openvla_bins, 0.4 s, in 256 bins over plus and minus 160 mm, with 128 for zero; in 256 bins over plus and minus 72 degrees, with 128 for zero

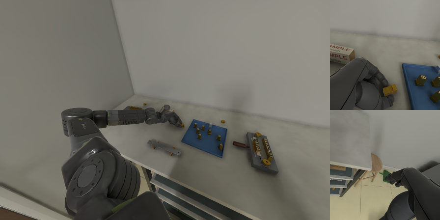R 474 330 -70, 7 82 57, 82 -37 44, 96, tips 15 -12 123, 21 106 124, 4 106 125, -13 107 122, -28 104 102. L 98 92 708, 73 64 24, -23 56 -79, 11, tips 15 -29 124, 15 -65 126, 6 -44 74, -10 -40 66, -21 -39 59. Base. Head 56 32. Camera 504, -7 -82 -57

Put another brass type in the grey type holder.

128 128 128 128 128 128 255 128 128 128 128 128 128 128 128 128 128 128 128 128 128 128 128 130 131 128 128 128 28 128 128 128 128 128 128 128 128 128 128 128 128 128 128 128 128 128 128 128 128
